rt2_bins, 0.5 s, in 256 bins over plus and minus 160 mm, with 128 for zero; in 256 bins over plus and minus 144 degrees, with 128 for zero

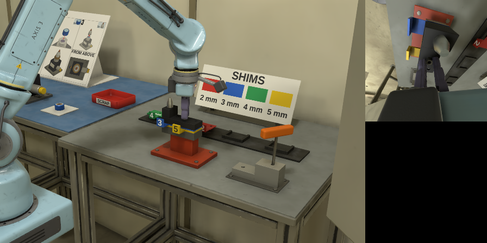R 469 -225 122, 0 1 -100, 90 44 0, 13. Base. Camera -461 -858 522, 77 53 -35, 57 -82 2

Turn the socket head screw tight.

0 128 133 127 128 128 85 254 128 128 128
